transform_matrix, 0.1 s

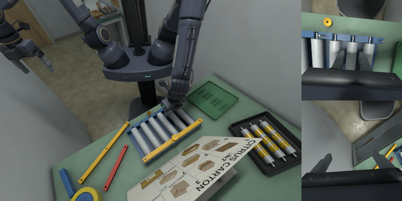R 341 -391 1129, 0 0 -100, 0 100 0, 110. L 407 179 868, -16 -11 -98, -55 83 0, 38. Base. Camera 810 135 1454, -63 -8 -78, -1 100 -9
right matrix: -1.000 0.000 -0.002 0.341 0.000 1.000 0.001 -0.391 0.002 0.001 -1.000 1.129; gripper: 0.110
left matrix: -0.816 -0.554 -0.165 0.407 -0.542 0.832 -0.114 0.179 0.201 -0.004 -0.980 0.868; gripper: 0.038
base: 0.000 0.000 0.000

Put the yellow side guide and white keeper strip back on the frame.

right matrix: -1.000 0.000 -0.001 0.341 0.000 1.000 0.001 -0.392 0.001 0.001 -1.000 1.129
left matrix: -0.816 -0.554 -0.165 0.407 -0.542 0.832 -0.114 0.177 0.201 -0.004 -0.980 0.897
